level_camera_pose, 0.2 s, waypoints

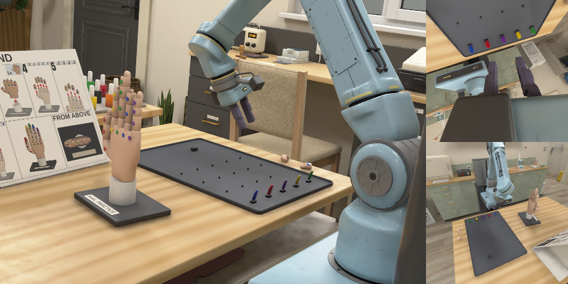R 98 307 1286, 46 89 -2, 50 -24 83, 30. Base. Camera 466, 3 27 96, 100 -10 0
R525577571546589498550476583030 B500500500

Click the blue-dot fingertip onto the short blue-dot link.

R544589590562578498526482595030
